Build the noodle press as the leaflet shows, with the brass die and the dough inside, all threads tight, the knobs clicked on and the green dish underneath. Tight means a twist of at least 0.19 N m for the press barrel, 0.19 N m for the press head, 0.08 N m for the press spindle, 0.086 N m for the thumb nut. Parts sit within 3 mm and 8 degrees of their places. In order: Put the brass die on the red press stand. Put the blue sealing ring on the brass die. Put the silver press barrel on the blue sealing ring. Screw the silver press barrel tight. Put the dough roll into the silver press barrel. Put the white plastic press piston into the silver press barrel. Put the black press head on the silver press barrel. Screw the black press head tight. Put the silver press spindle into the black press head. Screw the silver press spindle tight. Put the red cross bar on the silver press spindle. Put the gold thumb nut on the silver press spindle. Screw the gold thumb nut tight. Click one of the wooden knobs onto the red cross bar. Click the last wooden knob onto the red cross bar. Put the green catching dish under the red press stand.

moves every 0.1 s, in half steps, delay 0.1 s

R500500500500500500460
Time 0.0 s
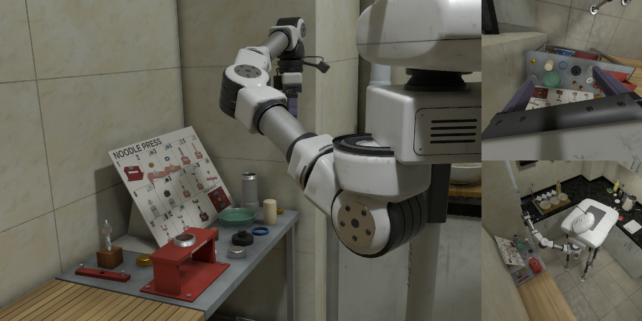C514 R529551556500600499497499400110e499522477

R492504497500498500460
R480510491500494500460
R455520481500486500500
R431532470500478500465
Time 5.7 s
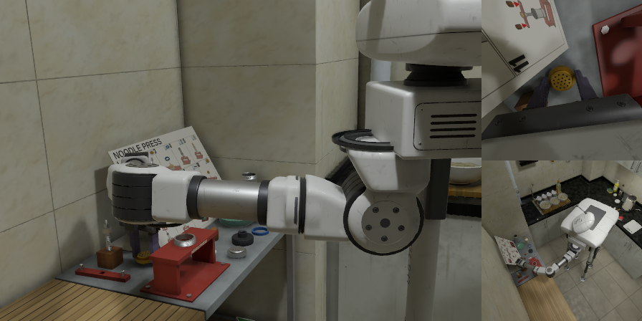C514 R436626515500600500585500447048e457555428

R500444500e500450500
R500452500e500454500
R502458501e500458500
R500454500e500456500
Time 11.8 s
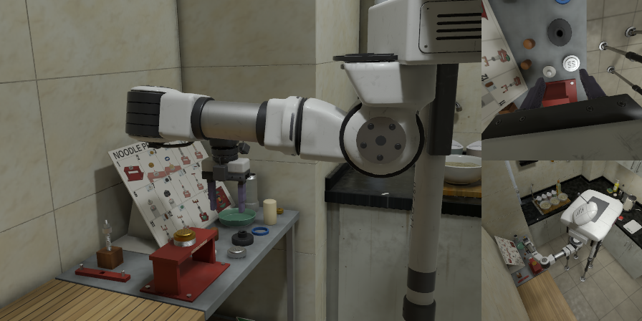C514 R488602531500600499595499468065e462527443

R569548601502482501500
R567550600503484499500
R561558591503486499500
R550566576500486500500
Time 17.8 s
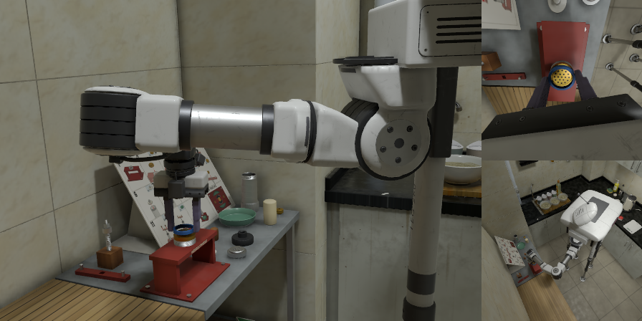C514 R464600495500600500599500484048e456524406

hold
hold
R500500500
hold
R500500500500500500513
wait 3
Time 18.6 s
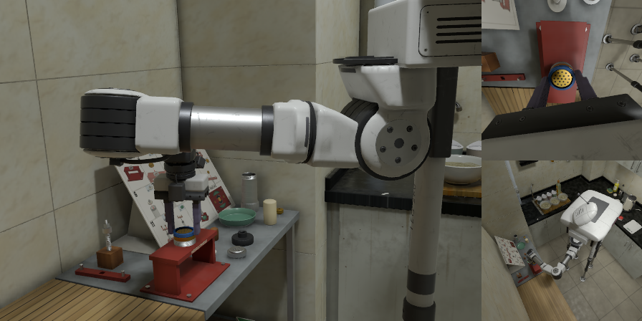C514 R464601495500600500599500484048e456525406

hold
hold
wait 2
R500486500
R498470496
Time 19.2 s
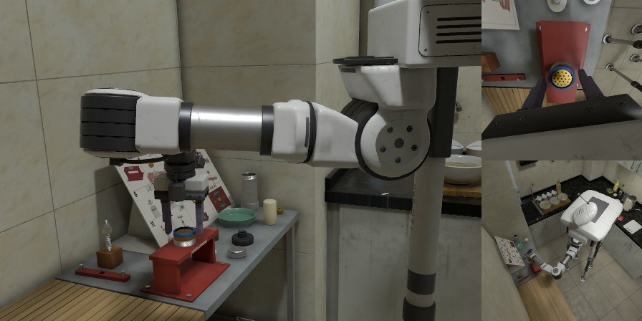C514 R464601495500600500599500484061e456525406

R488448482
R475436466
R457444439
R443466420e514490420
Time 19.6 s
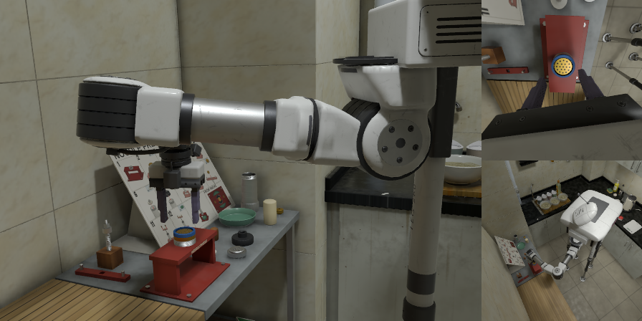C514 R461592491500600501599500484061e457520401

R438488416
R446504427
R467518453
R485526480
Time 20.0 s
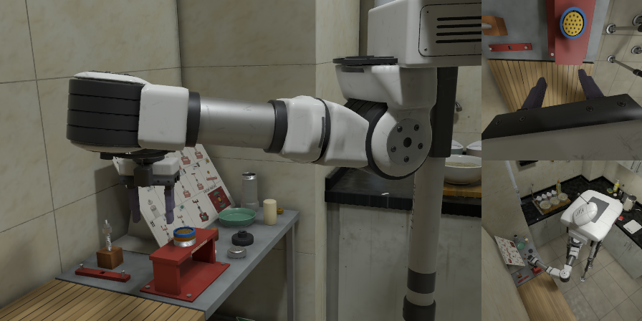C514 R450588475500600501599500484061e460519386

R498520496
R500508500
hold
hold
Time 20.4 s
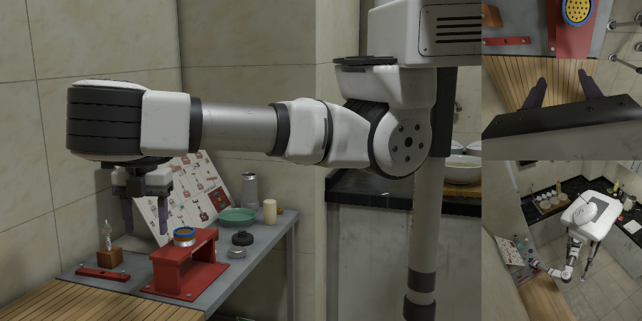C514 R448591473500600501599500484061e460521383

B500498498
B499493491
B497486480
B495478469
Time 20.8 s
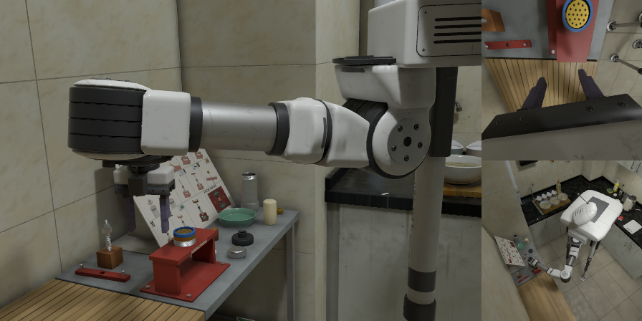C514 R449591476500600501598500483061e460521386

B493471460
B492465453
B491462448
B491460445
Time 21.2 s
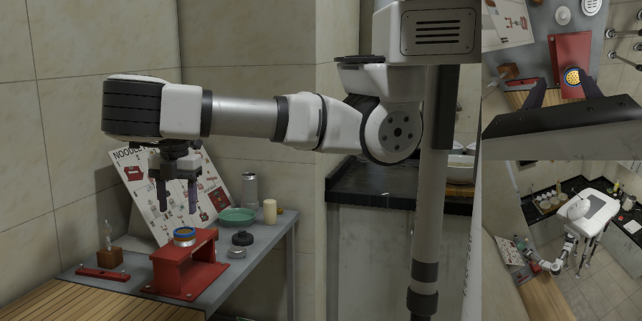C514 R462591507500600501596500471061e462521413

B490460445
B491461446
B491464450
B493468456
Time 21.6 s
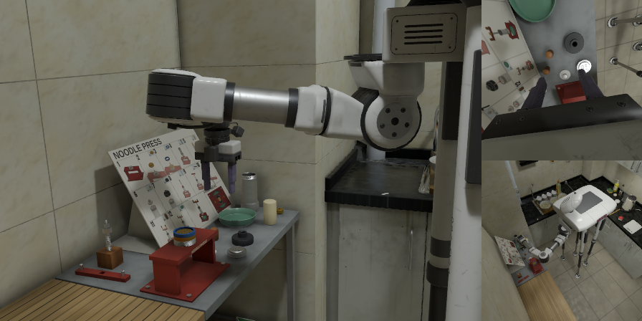C514 R484591545500600500590500456061e469521452

B494474464
B496481473
B498488484
hold
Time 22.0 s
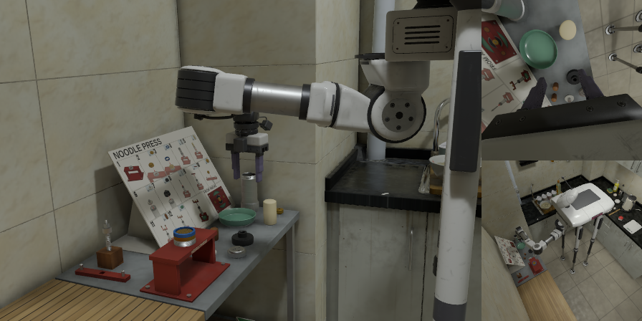C514 R501591566500600500585500448061e478521478

hold
hold
hold
hold
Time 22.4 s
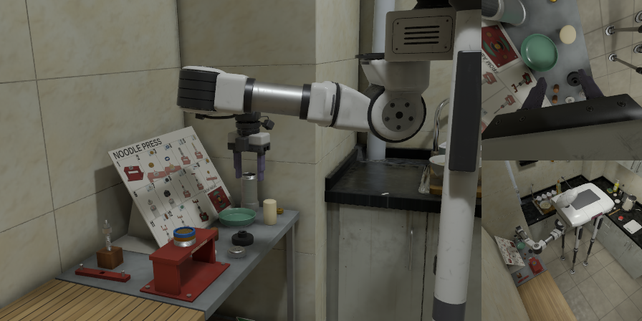C514 R501591567500600501585500447061e479521480

hold
hold
R501500506500486500505
R500498514497470501500
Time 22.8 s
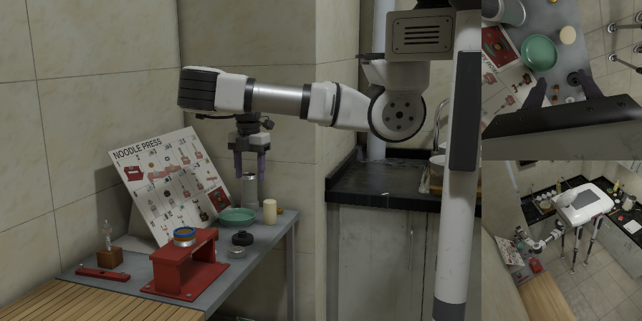C514 R501591567500600501585500448061e479521480

R499498526496444502500
R499496536494420501500
R501496542493404500500
R498496545493398500500
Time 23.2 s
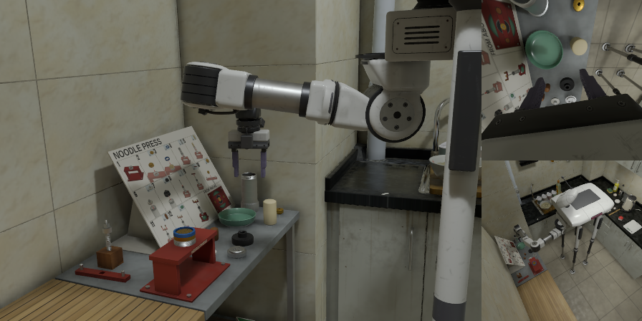C514 R501591573500600497600500491066e480519487

R500496546494396498500
R502494547495396497500
R502494547493396495500
R503496548495396494500
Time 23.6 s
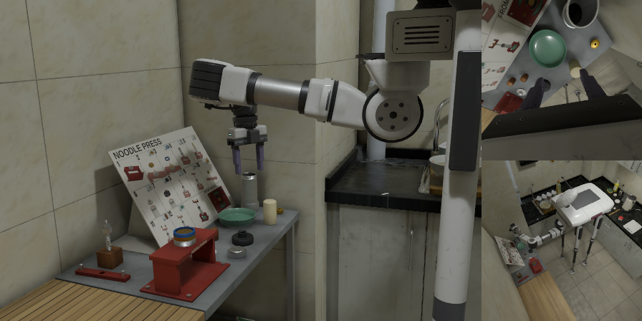C514 R501590583505600493579500561066e483518497

R502496550497396493500
R502496550497396493500
R502494550498396492500
R501496552501396491500
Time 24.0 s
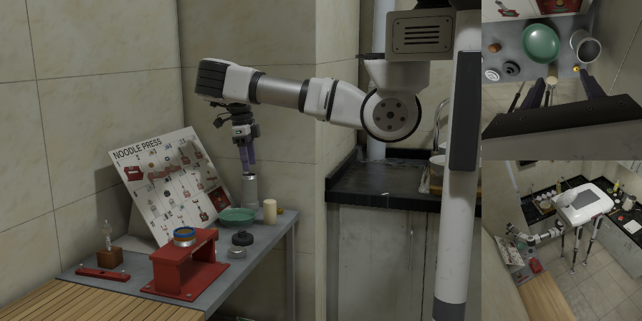C514 R502589593514599497516501599066e485518505

R500496553503396492500
R500496553503396492500
R499508548505404493500
R496524541505418496500
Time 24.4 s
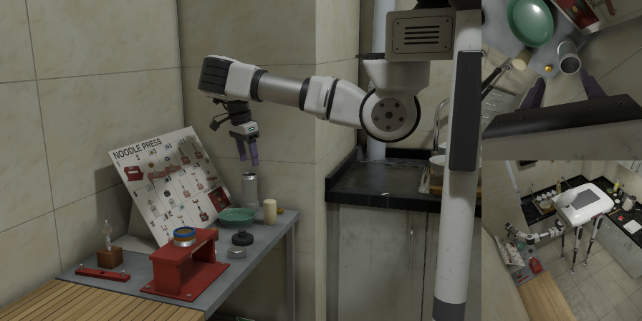C514 R502588603517598509453500588066e487517508

R497534525504450498500
R499534512501480498500
R501524503
R500512500
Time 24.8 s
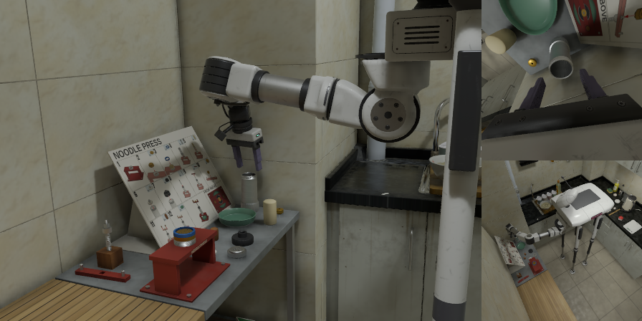C514 R502595609514598517422500563066e488518510

hold
hold
hold
R498512499
R498526499
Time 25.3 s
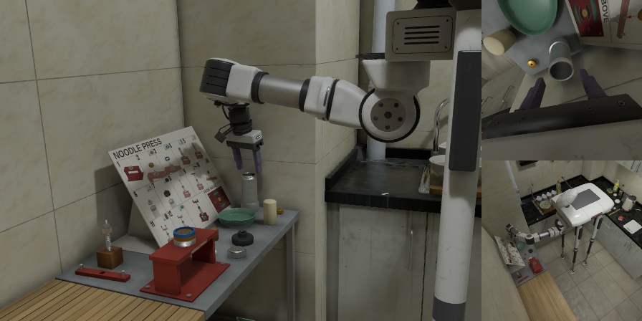C514 R502596609514598517423500563066e488519511

R498542499
R500548500
R500544500
R500532500
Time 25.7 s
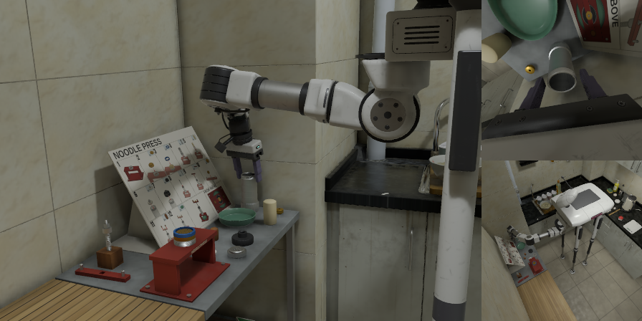C514 R501604608514598517423500563066e487523511

R498516499
hold
hold
R500500500500500500476
hold
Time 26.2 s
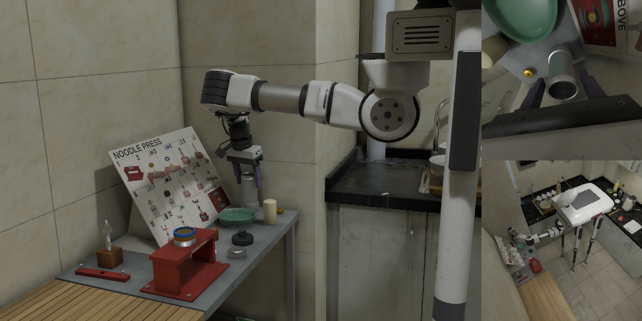C514 R501607608514598517423500563066e487525512

hold
hold
hold
hold
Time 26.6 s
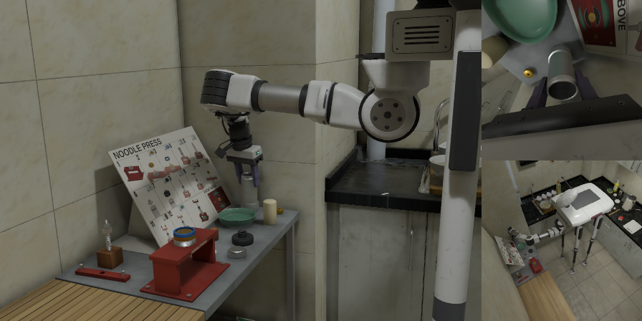C514 R501607608514598517423500563050e487525512

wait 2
R500482500
R501460496500498500500
R494426481502494501500e490464469
R485402455502492501500e484446443
R473410423500486500500
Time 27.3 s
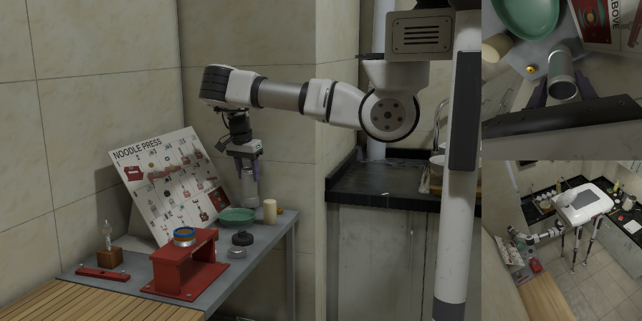C514 R501600607513598517421500562050e487521509

R465436399500482500500
R461458384500480500500
R458464377500478500500
R458466374498478499490
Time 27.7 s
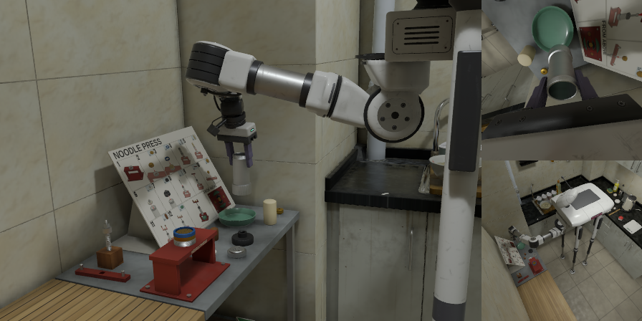C514 R494586588511598519415499552050e482509489

R458468377498478499500
R458468377500478500500
R458468377500476500500
R458468374499476497500e525502372
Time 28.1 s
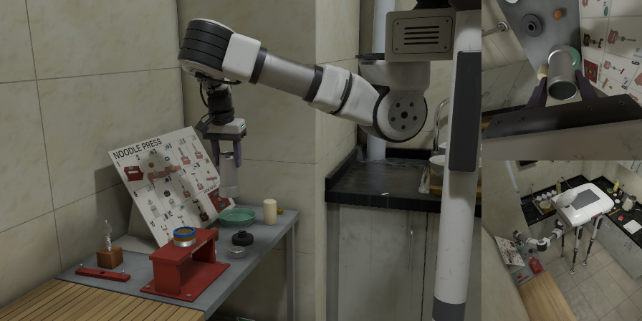C514 R486580562508598520408499538050e484500463

R458468377499478497500e530518372
R457470376500478500500e542508379
R458470377500478500500
R460468375500478500500
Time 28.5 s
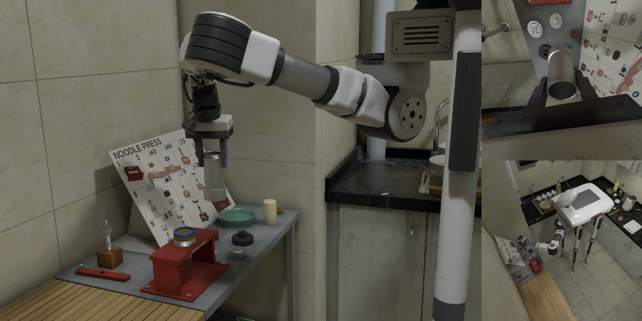C514 R477574537505598521402500522050e491500437

R458468377500478500500
R459476380500478500500
R463488392500480500500e559506429
R475510430500486500500
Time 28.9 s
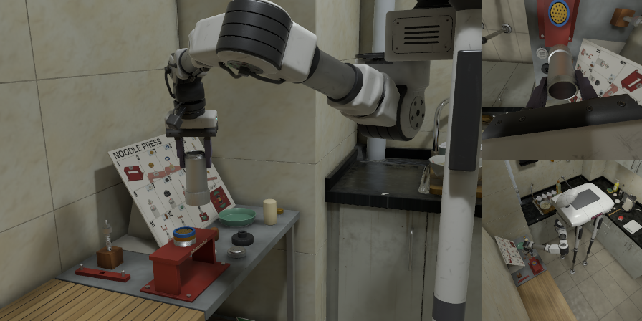C514 R469568512501598522400500507050e505498417

R490524469
R497522493
R498510499
hold
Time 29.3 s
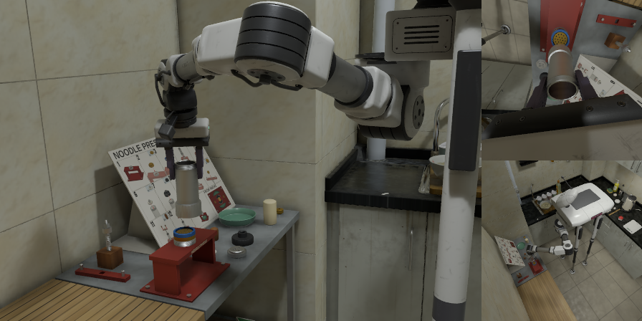C514 R466571502500598522400500500050e509501411

R500498500
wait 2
R496506488
R493514475
R491520467
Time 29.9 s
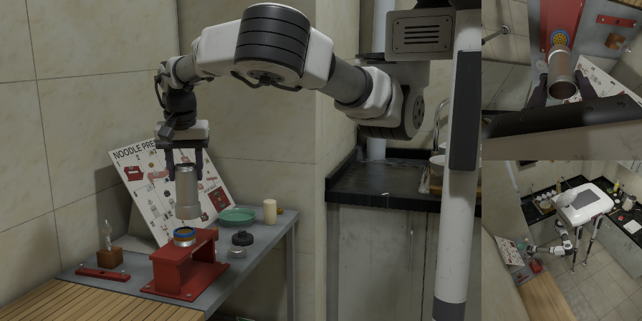C514 R466572501500598522400500501050e509501411

R493520468
R495520479
R497516493
R498514499
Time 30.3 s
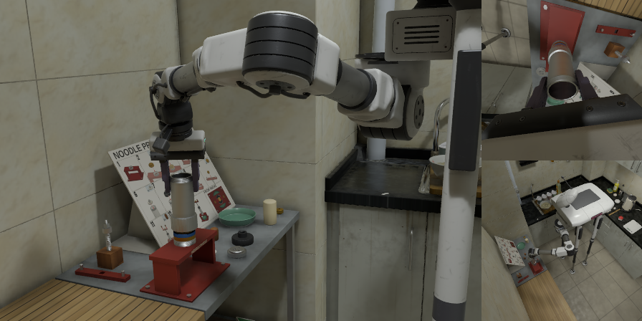C514 R464577496500597522400500500050e511504407

R500512500
R501506498
hold
R500498500
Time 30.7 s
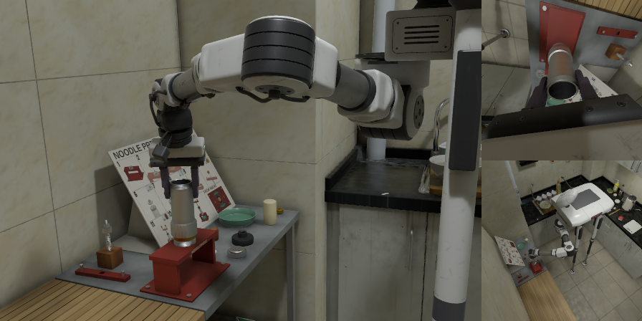C514 R464580495500598522400500500050e511505407

R500498500
R500500500500502500500
R500504500500516500500
R500510500500530500500
R500514500500538500500
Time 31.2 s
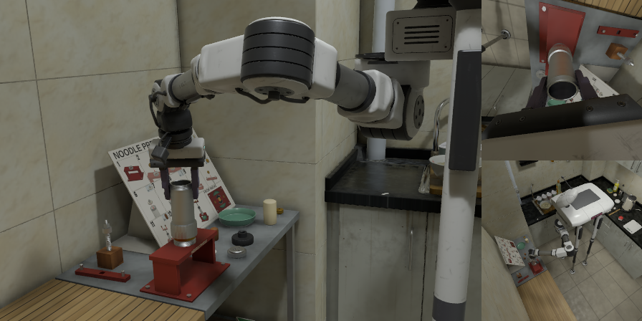C514 R464580495500598522400500502050e510506407

R503514499500542500500
R503508499499552502500
R502502501501562503500
R502502501502568501500e480530511
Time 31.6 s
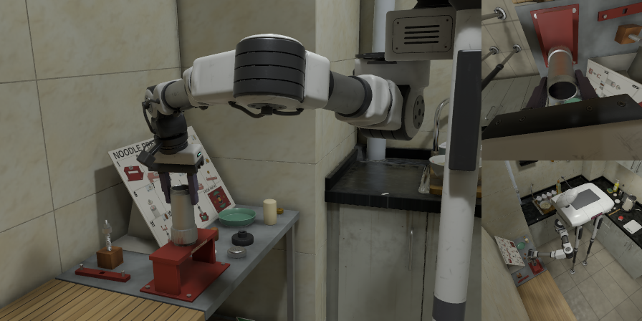C514 R464583495508598521406500535050e507511408

R500502500502570501500
R500502500502570501500
R500502500501570503500
R502502501501570503500
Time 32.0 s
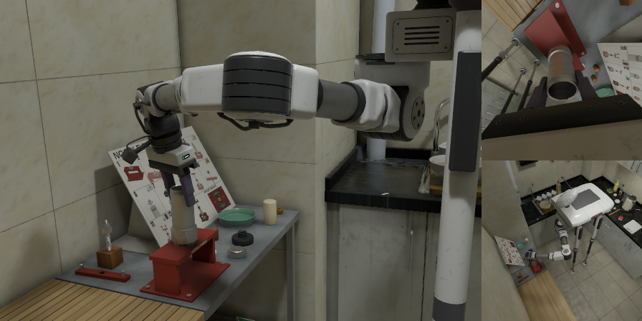C514 R464583495517597515435500576050e503516411

R502502501502570501500
R500502500502570501500
R500502500500568500500
R500502500500568500500
